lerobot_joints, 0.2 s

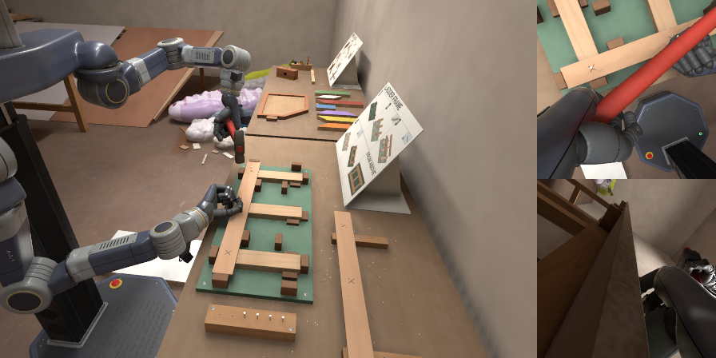R joints 7 4 -28 97 80 -42 -160, 494 73 47, 91 41 -6, -41 91 7, 0, tips 17 41 107, 21 51 109, 7 45 63, -10 43 56, -22 41 51. L joints 66 98 -83 95 119 -94 47, 372 229 160, -68 -39 -61, -67 1 74, 0, tips 35 -65 102, 20 -42 64, 5 -40 64, -10 -37 60, -22 -34 57. Torso joints 458. Base. Camera 616 -606 573, -7 83 -55, 99 10 3
{"right_j1.pos": 7.4, "right_j2.pos": 3.5, "right_j3.pos": -27.5, "right_j4.pos": 96.5, "right_j5.pos": 80.2, "right_j6.pos": -42.1, "right_j7.pos": -159.8, "right_grip.pos": 0, "right_thumb_x.pos": 17.0, "right_thumb_y.pos": 40.5, "right_thumb_z.pos": 106.5, "right_index_x.pos": 21.1, "right_index_y.pos": 51.5, "right_index_z.pos": 108.5, "right_middle_x.pos": 6.7, "right_middle_y.pos": 45.0, "right_middle_z.pos": 63.0, "right_ring_x.pos": -10.2, "right_ring_y.pos": 42.7, "right_ring_z.pos": 56.4, "right_little_x.pos": -22.0, "right_little_y.pos": 41.3, "right_little_z.pos": 51.1, "left_j1.pos": 65.8, "left_j2.pos": 98.0, "left_j3.pos": -83.0, "left_j4.pos": 94.6, "left_j5.pos": 119.0, "left_j6.pos": -94.0, "left_j7.pos": 47.1, "left_grip.pos": 0, "left_thumb_x.pos": 34.9, "left_thumb_y.pos": -65.2, "left_thumb_z.pos": 102.1, "left_index_x.pos": 20.2, "left_index_y.pos": -42.3, "left_index_z.pos": 63.9, "left_middle_x.pos": 5.4, "left_middle_y.pos": -40.2, "left_middle_z.pos": 64.1, "left_ring_x.pos": -9.7, "left_ring_y.pos": -37.0, "left_ring_z.pos": 60.2, "left_little_x.pos": -22.1, "left_little_y.pos": -34.2, "left_little_z.pos": 57.3, "t1.pos": 457.8, "forward.pos": 0.0, "left.pos": 0.0, "turn_left.pos": 0.0}

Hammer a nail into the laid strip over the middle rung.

{"right_j1.pos": 7.4, "right_j2.pos": 3.3, "right_j3.pos": -27.5, "right_j4.pos": 95.5, "right_j5.pos": 80.3, "right_j6.pos": -42.2, "right_j7.pos": -161.4, "right_grip.pos": 0, "right_thumb_x.pos": 18.3, "right_thumb_y.pos": 46.7, "right_thumb_z.pos": 102.3, "right_index_x.pos": 20.9, "right_index_y.pos": 44.0, "right_index_z.pos": 103.5, "right_middle_x.pos": 6.6, "right_middle_y.pos": 45.0, "right_middle_z.pos": 62.9, "right_ring_x.pos": -10.4, "right_ring_y.pos": 43.0, "right_ring_z.pos": 56.6, "right_little_x.pos": -21.6, "right_little_y.pos": 41.3, "right_little_z.pos": 51.1, "left_j1.pos": 62.8, "left_j2.pos": 98.0, "left_j3.pos": -88.1, "left_j4.pos": 95.9, "left_j5.pos": 113.9, "left_j6.pos": -91.1, "left_j7.pos": 49.5, "left_grip.pos": 0, "left_thumb_x.pos": 34.2, "left_thumb_y.pos": -66.0, "left_thumb_z.pos": 101.6, "left_index_x.pos": 20.2, "left_index_y.pos": -42.3, "left_index_z.pos": 59.9, "left_middle_x.pos": 5.5, "left_middle_y.pos": -40.7, "left_middle_z.pos": 61.5, "left_ring_x.pos": -10.6, "left_ring_y.pos": -43.4, "left_ring_z.pos": 51.8, "left_little_x.pos": -22.1, "left_little_y.pos": -41.2, "left_little_z.pos": 46.4, "t1.pos": 457.7, "forward.pos": 0.0, "left.pos": 0.0, "turn_left.pos": 0.0}
